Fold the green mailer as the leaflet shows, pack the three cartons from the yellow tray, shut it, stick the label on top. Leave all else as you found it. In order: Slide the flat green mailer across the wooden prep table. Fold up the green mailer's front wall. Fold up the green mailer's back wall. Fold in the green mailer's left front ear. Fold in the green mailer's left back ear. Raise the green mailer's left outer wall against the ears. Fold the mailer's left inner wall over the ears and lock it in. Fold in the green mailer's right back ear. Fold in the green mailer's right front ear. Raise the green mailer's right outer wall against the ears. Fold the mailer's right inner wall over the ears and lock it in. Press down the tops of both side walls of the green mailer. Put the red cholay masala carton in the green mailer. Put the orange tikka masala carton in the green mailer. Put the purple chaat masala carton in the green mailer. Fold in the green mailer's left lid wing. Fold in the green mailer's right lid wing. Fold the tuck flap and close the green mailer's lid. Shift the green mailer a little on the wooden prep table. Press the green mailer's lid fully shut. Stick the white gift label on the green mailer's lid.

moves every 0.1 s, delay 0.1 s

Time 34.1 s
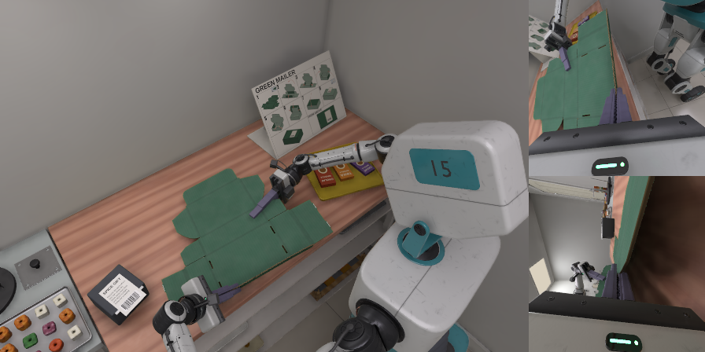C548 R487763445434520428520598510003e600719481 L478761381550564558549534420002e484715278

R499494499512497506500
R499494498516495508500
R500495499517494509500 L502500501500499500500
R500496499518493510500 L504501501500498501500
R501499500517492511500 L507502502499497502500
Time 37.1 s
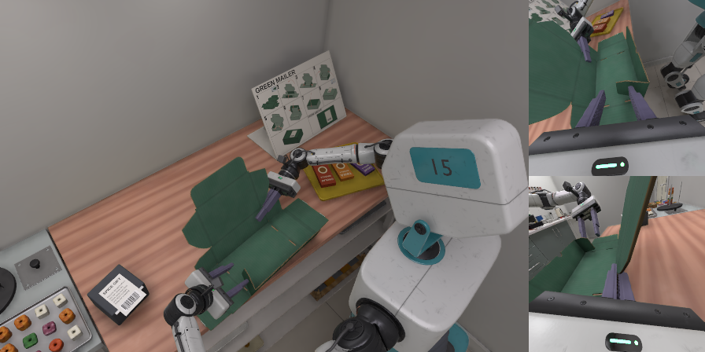C548 R491767446443532424433535566003e599723480 L480762394544560567569525432054e483717282

L499500499
L486500491500500499488
L470502486498500497500
L459504485495500495500
L452505487492500493500
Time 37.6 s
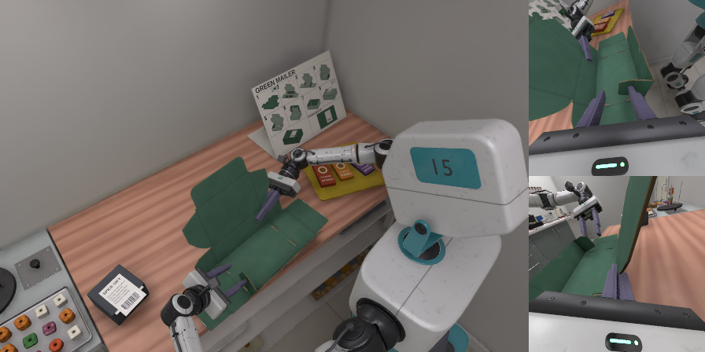C548 R491767446443532425433535566003e599723480 L475762392546560566570522432054e482718283

L449507489490500492500
L453509496492500493500
L460510505494500495500
L467511512495499496500
L477512522
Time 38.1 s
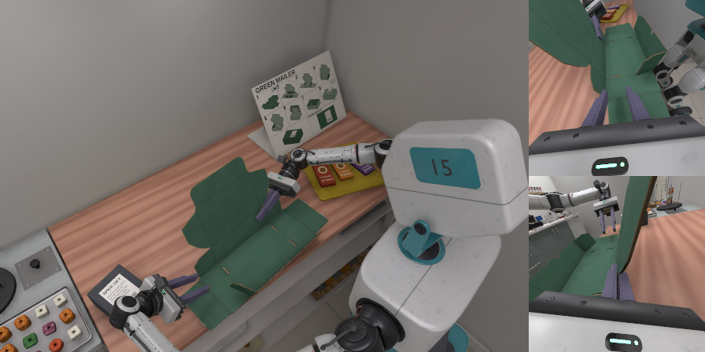C548 R491767446443532425433535566003e599723480 L450766388555561558571503430042e474724305

L490510530
L511504529499500501500e498500511
L527498520
L532492502
L533488490
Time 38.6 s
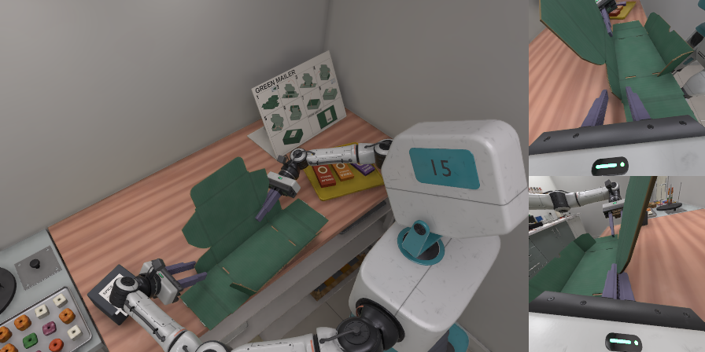C548 R491767446443532425433535566003e599723480 L450770401556561556571500430042e472724318

L536488491
L536491500
L530495510
L522498515
L515500516
